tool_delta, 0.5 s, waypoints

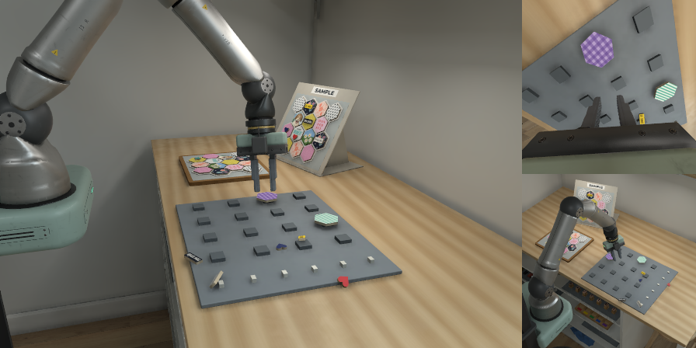R 9 335 907, 7 97 -24, 98 -11 -15, 26. Camera 1230, 0 32 95, 100 0 0

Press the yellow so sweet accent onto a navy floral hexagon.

R393584551495490494500
